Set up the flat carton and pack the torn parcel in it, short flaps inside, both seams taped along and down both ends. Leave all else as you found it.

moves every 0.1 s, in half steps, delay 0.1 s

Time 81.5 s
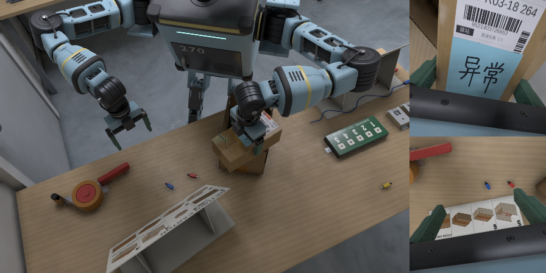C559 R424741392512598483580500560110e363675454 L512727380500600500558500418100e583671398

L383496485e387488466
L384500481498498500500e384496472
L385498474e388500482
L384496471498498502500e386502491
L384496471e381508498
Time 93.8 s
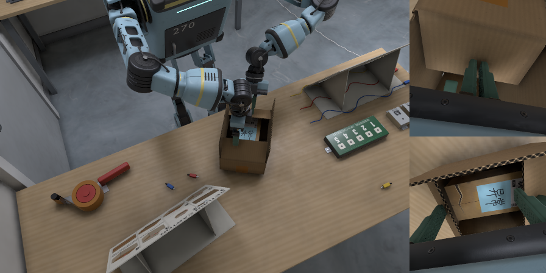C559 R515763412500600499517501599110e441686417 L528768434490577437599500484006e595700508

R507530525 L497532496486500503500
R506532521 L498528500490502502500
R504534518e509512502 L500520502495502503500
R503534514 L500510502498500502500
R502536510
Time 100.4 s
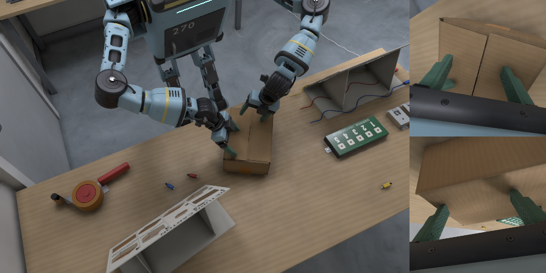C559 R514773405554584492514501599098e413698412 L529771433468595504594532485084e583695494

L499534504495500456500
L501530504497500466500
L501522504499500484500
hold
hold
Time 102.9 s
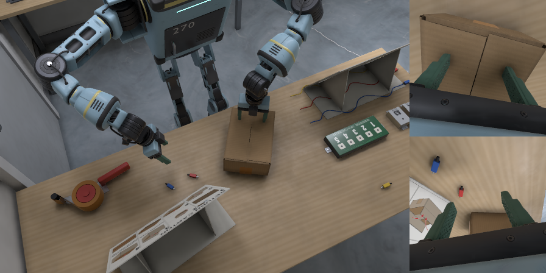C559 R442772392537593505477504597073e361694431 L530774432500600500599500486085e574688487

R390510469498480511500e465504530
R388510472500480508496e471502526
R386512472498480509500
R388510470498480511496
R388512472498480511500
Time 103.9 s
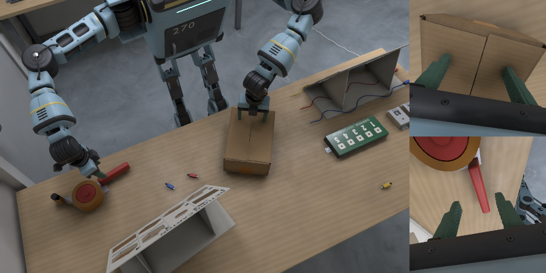C559 R383776378518598512444500583055e351696440 L530774432500600500599500486085e574688487

hold
hold
hold
hold
hold
R503502495
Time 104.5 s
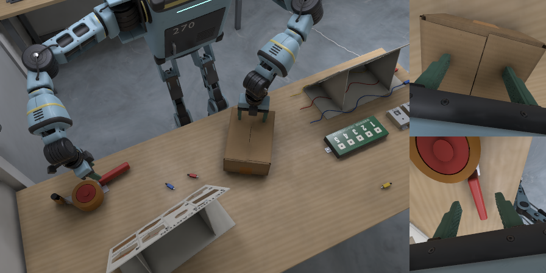C559 R380776378517598512443500582055e351696440 L530774432500600500599500486085e574688487

hold
R502502498
hold
hold
R513534505516500480500
R527564511529500461500e549528451
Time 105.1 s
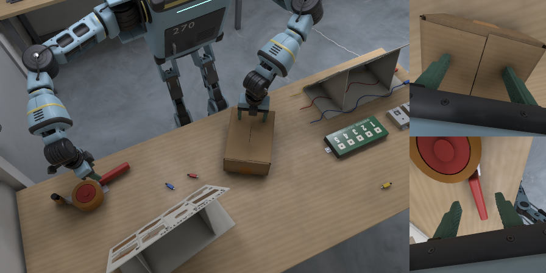C559 R381777378519597513443500582055e351696440 L530774432500600500599500486085e574688487

R529574511527500462500e558540452
R524566507517502472485
R518560509511502483500
R511550504506500491460
R504528501501500496460
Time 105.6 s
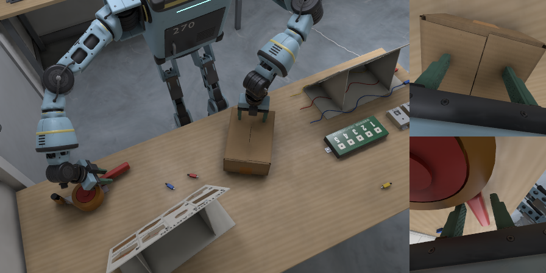C559 R387795381543585530443500582033e364707430 L530774432500600500599500486085e574688487

R502510500500500500500
hold
hold
hold
R500456498
R509410494
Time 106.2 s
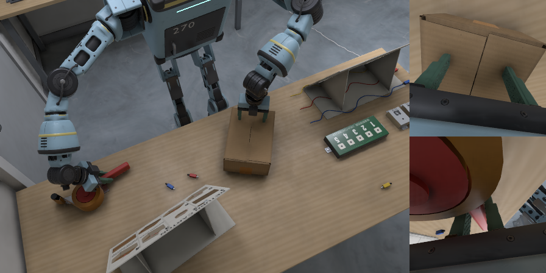C559 R387796381544584531443500582022e364708430 L530774432500600500599500486085e574688487

R555396468495504497500e480448504
R603410446494506491500e518464480
R627412440494504489500
R627408444491506487500
R623402453493508487500
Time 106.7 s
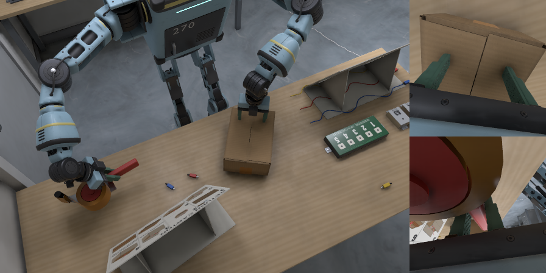C559 R409770371551582526446507584022e367698426 L530774432500600500599500486085e574688487

R618396458493508487500e532470477
R616390466493506485500e529464482
R613384473495506485500e531460483
R607378482497508484500e528460486
R602372488497508484500e525462491
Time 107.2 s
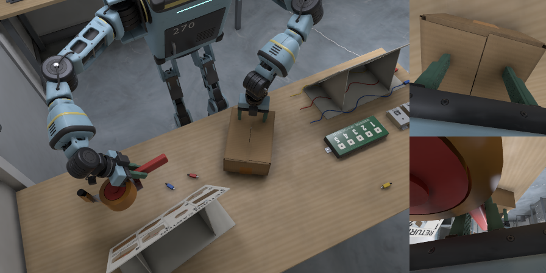C559 R440741362564574519454518587022e375689421 L530774432500600500599500486085e574688487

R593368495496508482500e519462494
R588366502498508480500e518458496
R590368500498514480500
R595378493498520478500
R611388475498528472500
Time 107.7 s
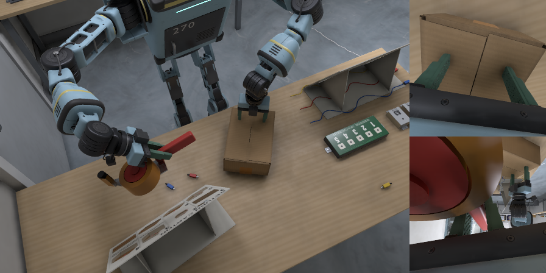C559 R462708362577563512466525590022e380680420 L530774432500600500599500486085e574688487

R623398463499536465500e543496483
R626396466502538461500e546502485 Le497504496
R622388475503534456500e548494486
R611372486504530450500e547496488
R604368497508526447500e549494490
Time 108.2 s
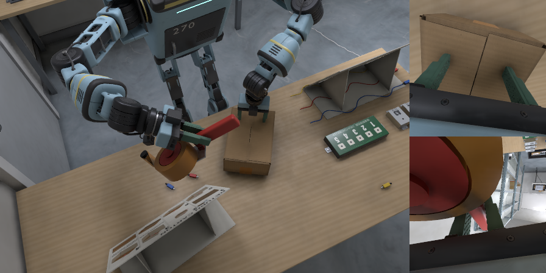C559 R497674355595529485507528596022e394678416 L530774432500600500599500486085e574687486

R592362510511520443500
R582352522512514438500
R569354537514506438500
R557350550514500436500
R543350563513494432500
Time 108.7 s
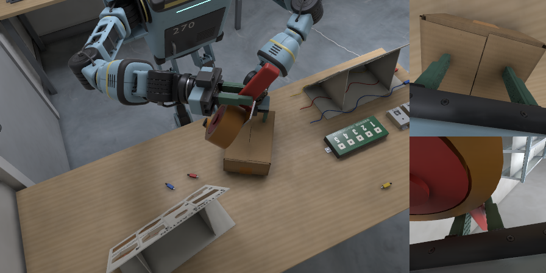C559 R519634362594477473529505596022e409677414 L530774432500600500599500486085e574687486

R529356572513488432500
R517388562514484438500
R510432537512488447500
R512520479510502467500
R519596431508514488500
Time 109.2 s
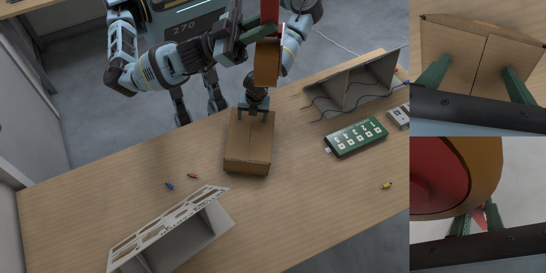C559 R525606377571433476515481597022e434695415 L530774432500600500599500486085e574687486

R519636412504520497500
R519642425500518500500
R518648439498516502500e572600563
R513650453496514503500e553582559
R507652466493510506500e535570554
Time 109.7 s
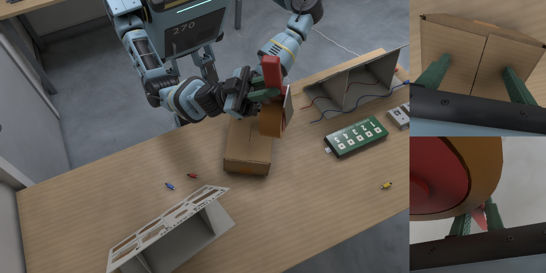C559 R529640359566434464529479593022e451720426 L530774432500600500599500486085e574687486

R506654478491506506500e522558549
R502656491489502508500
R501656504487498509500
R497656517488494511500
R496654529488490513500
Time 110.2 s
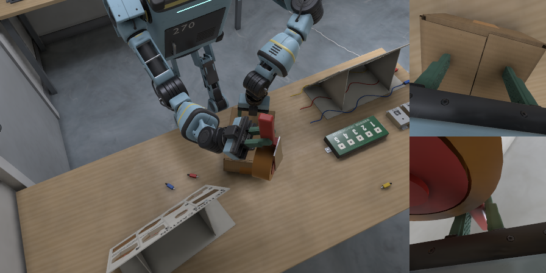C559 R530687355570436468534490594022e454739440 L530774432500600500599500486085e574687486

R491652538487484515500e464546513
R487650547487480515500e459540508
R481648557489478515500e458538513
R480634561491476514500e462532512
R488584539494484509500e476518505
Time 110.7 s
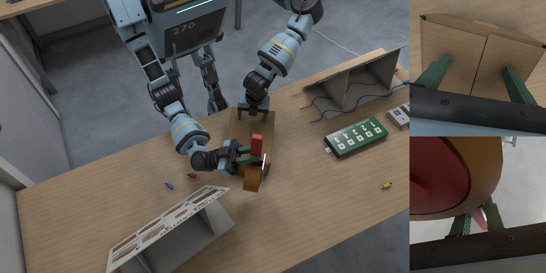C559 R526728369582444486519503598022e444751444 L530774432500600500599500486085e574687486

R498528513e491502498
Re499494496
hold
hold
R505498515
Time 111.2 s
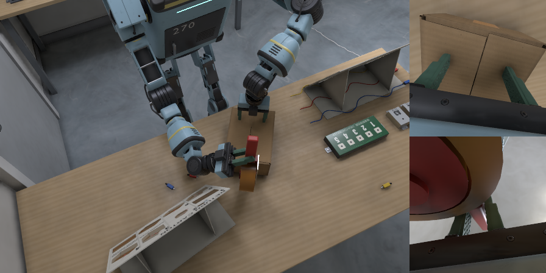C559 R525735372584446491514505599022e443751444 L530774432500600500599500486085e574687486

R506498531
R507500533
R505500525
hold
R505502505
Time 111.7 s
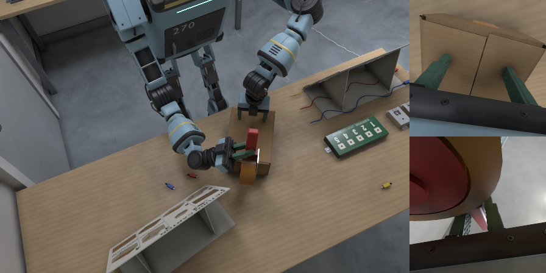C559 R526735378584446492515509599022e442756450 L530774432500600500599500486085e574687486

hold
hold
R506480507508498498500
R506460511506498499500
R507450513504498499500
R507454513
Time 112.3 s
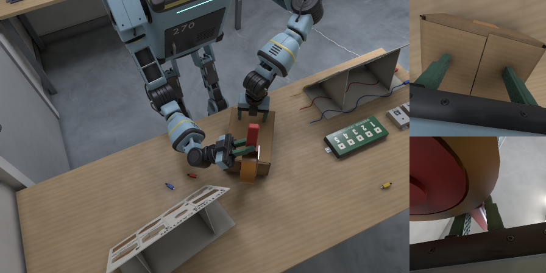C559 R526730380584446494514511598022e442757451 L530774432500600500599500486085e574687486

R506458511506498499500
R507466513504498499500
R506480517504500499500
R505494524500500500500
R507504525
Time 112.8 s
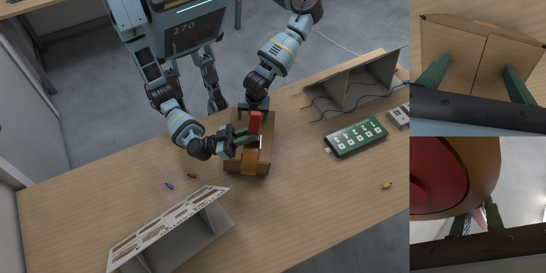C559 R527720384584447495514512598022e441760453 L530774432500600500599500486085e574687486

R507510523498500500500
R506514529498500500500e490516520
R507516533
R506516519500500502500
hold
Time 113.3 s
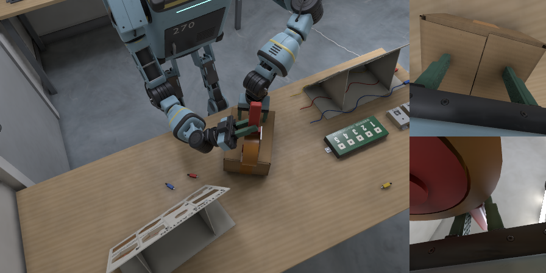C559 R528720392584446496514514598022e440763458 L530774432500600500599500486085e574687486

R502516498
hold
hold
R506514519498500502500
R509512543495500503500
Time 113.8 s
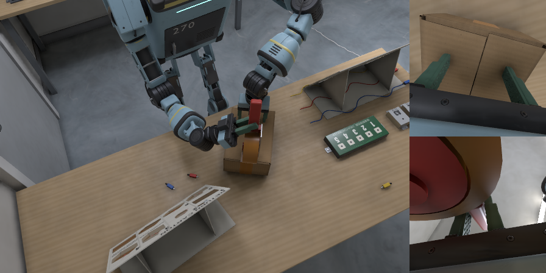C559 R528720394584446496514515598022e440764460 L530774432500600500599500486085e574687486

R509510555493500504500
R510508557493498504500 L508516498501498504480
R509508555493498504500 L516510499505498524500
R511508555490500502500 L526504497508500547460
R512510557488500502500 L524502497508500560500
